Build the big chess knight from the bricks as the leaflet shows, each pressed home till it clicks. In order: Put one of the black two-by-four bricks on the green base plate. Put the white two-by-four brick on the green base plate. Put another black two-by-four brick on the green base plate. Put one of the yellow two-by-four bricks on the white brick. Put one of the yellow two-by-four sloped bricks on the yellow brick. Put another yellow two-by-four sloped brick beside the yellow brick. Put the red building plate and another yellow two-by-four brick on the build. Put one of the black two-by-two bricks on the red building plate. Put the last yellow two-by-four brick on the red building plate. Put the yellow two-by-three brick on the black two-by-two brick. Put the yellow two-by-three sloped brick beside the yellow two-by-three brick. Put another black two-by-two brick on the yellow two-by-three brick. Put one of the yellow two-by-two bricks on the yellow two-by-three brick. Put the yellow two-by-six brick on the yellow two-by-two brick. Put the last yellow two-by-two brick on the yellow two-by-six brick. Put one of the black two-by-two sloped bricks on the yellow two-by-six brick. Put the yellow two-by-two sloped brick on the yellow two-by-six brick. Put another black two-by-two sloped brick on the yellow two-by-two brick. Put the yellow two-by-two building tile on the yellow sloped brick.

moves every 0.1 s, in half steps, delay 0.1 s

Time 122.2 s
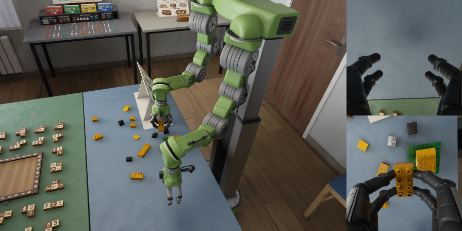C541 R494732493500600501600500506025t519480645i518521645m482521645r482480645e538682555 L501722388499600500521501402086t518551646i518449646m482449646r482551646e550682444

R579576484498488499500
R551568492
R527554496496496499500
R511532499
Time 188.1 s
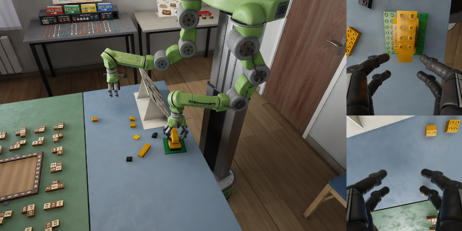C541 R412730568500600503509503400062t519461647i518539647m482538647r482462647e488674573 L508736483500600500599500516054t519535646i518465646m482466646r482534647e583683496

R539516382505462497500 L486448404500484500500
R544518386505462497500 L490464391500480500500
R548518388505462497500 L497478383498480499500
R553518391506462496500 L506492382498478499500
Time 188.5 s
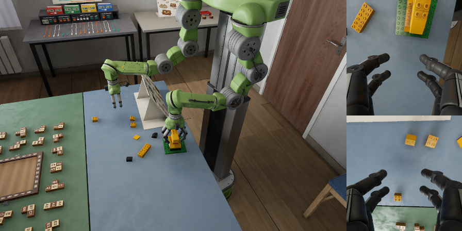C541 R419734544501600508536507407062t519461647i518539647m482538647r482462647e492675565 L505727463499600501596500528054t519535646i518465646m482466646r482535647e573680493

R556516394506460496500 L519502382498478499500
R562518396504460495500 L531510384498476499500
R567518400504462493500 L541518389498478499500
R574518405504462493500 L554522396498478499500e487496468
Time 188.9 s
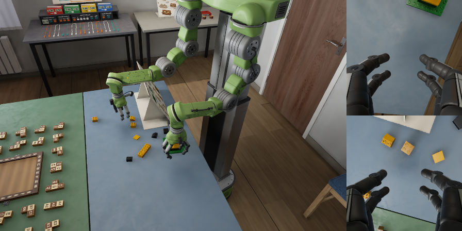C541 R431738522501599513561509421062t519461647i518539647m482538647r482462647e494675557 L509728439500600501590500543054t519535646i518465646m482466646r482535647e566680486

R577518408504462493500 L565526401498478499500
R582518412504462493500 L573528408498478499500
R587518415505462491500 L579534417498478499500
R592518421503462491500 L580532426496480499500
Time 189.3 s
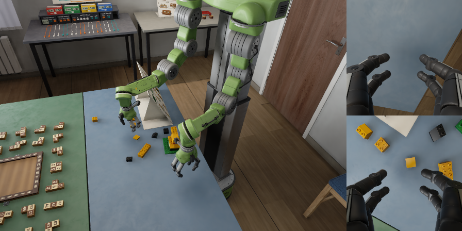C541 R447742503502598518580509441062t519461647i518539647m482538647r482462647e498674548 L522733418500600501582500557054t519535646i518465646m482466646r482535647e566680480

R592520426503462491500 L579532436496482499500
R597520431503464491500 L564528454498488499500
R598520434503464491500 L547526472498492499500
R600524441504466489500 L526516485498494499500
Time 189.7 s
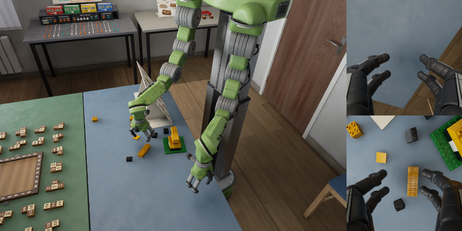C541 R467746487503597523594505465062t519461647i518539647m482538647r482462647e502673539 L536740406500600501576500565054t519535646i518465646m482466646r482535647e568682476

R600526447504466489500
R563500494503478492500
R514462551
R488446599e519508595
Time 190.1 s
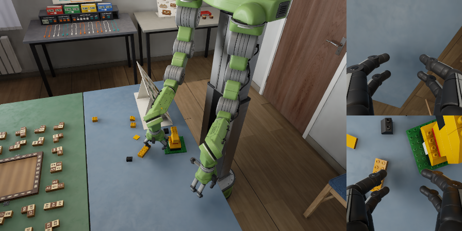C541 R483748481503596527599501484062t519461647i518539647m482539647r482462647e507673538 L538742404500600501574500567054t519535646i518465646m482466646r482535647e568682476

R489450621
R505466628
R523480626
R540504619
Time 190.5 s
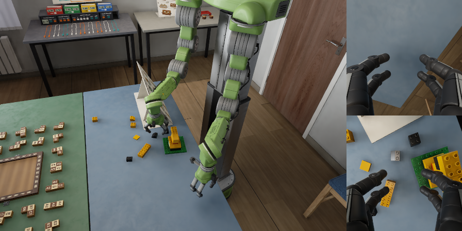C541 R483740504504597525599500484062t519461647i518539647m482539647r482462647e515675561 L538741405500600500574500567054t519535646i518465646m482466646r482535647e568681476

R552528608
R550556589503500499500 L502500501
R540576562
R526576536
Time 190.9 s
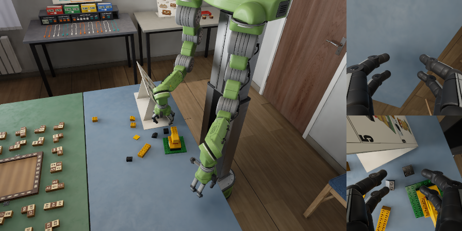C541 R493747524504597525599500485062t519461647i518539647m482539647r482462647e523679579 L539741404500600500574500567054t519535646i518465646m482466646r482535647e568681475

R513562517
R504536506
hold
R501500503
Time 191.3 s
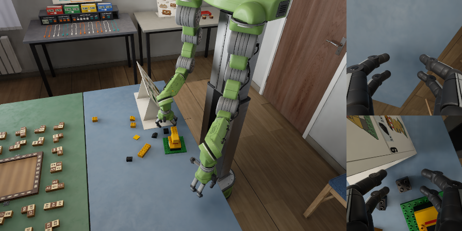C541 R495758527504596526599500484062t519461647i518539647m482539647r482462647e523682580 L538741404500600500574500567054t519535646i518465646m482466646r482535647e568681475

hold
hold
hold
R499500502 L499498502
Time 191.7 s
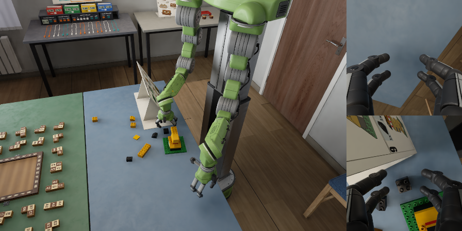C541 R495758527504597526599500484062t519461647i518539647m482539647r482462647e523682580 L538741404500600500574500567054t519535646i518465646m482466646r482535647e568681475

R497500503 L497498503
hold
hold
R501500503
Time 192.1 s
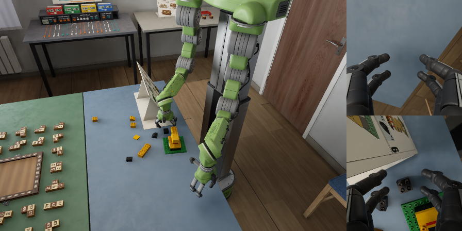C541 R495758527504597526599500484062t519461647i518539647m482539647r482462647e523682580 L538741405500600500574500567054t519535646i518465646m482466646r482535647e568681476

hold
R501506503t500504500i500496500m500496500r500504500 L501498503
R502522501t500510500i500490500m500490500r500510500
R502536501t500512500i500488500m500488500r500512500
R502534501499500502500t500513500i500488500m500488500r500512500
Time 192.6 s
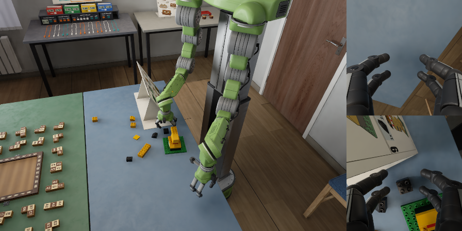C541 R495762527504596526599500484050t519467647i518534647m482533647r482467647e523683579 L538741405500600500574500567054t519535646i518465646m482466646r482535647e568681476

R501526503t500503499i500497499m500497499r500503499
Rt500510497i500487496m500487496r500513496
Rt500503500i500497500m500497500r500503500
Ri500497501m500497501r500503501
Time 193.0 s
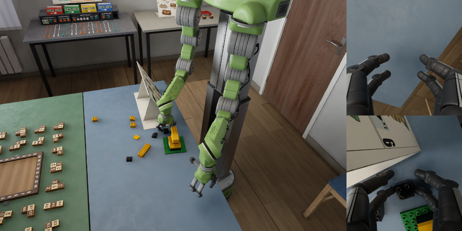C541 R495766527504597526599501484028t519478645i518522645m482523645r482477645e523684579 L538741405500600500574500567054t519535646i518465646m482466646r482535647e568681476

Rt500501500i500497500m500495499r500505499
Rt500511495i500483493m500481493r500519493
Rt499500500i500500501m500498500r500502500
R502496501t500500502i500502502m500501501r500498501
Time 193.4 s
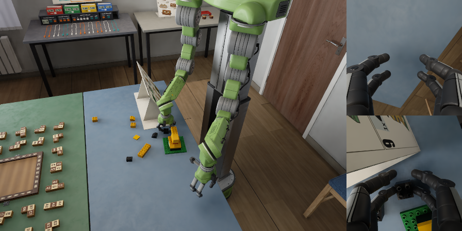C541 R495766527504597526599501484013t519485644i518514643m482522646r482478645e523684579 L538741405500600500574500567054t519535646i518465646m482466646r482535647e568681476

R502484501t500498503i500503504
R499468502t500503501i500498501
R498448499t500505500i500496500
R492428491t500505500i500495500
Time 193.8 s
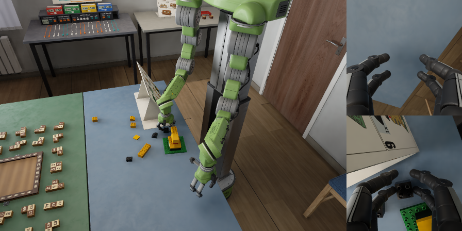C541 R495761527504597525599501484017t519484647i518516647m482524647r482476647e523682580 L538741405500600500574500567054t519535646i518465646m482466646r482535647e568681476

R479408476t500505500i500495500
R464404456t500505500i500495500
R451430425t500505500i500495500
R447468400t500505500i500495500
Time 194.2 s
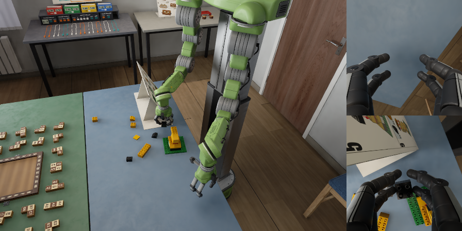C541 R489744520503597525599501484005t519490647i518511647m482524647r482476647e519677571 L538741405500600500574500567054t519535646i518465646m482466646r482535647e568681476

R455510388t500505500i500495500
R470540387i500495500
R488562391t500505497i500492496m500490497r500510497
R501570397t500513492i500480489m500477492r500522492
